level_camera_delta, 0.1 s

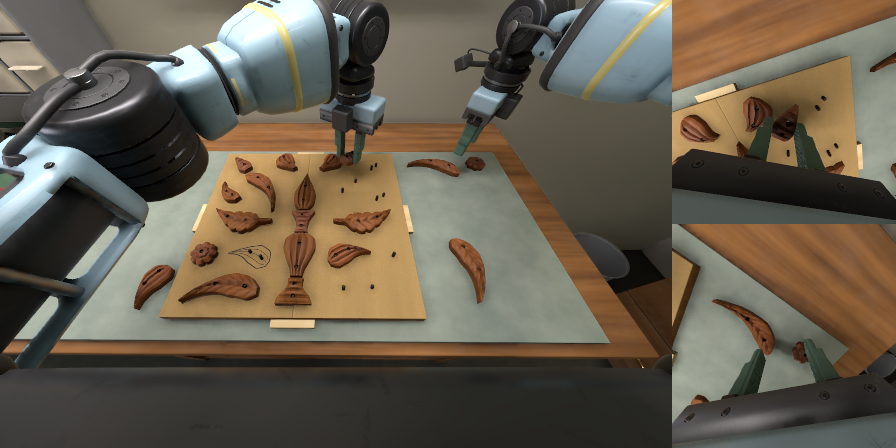R 297 312 443, 0 100 0, 67 0 74, 55. L 28 312 406, 0 100 -1, 86 0 -51, 30. Base. Head 0 55. Camera 386, 0 82 57, 100 0 0

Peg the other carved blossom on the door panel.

R500500500 L500500500500500500470 B499475500
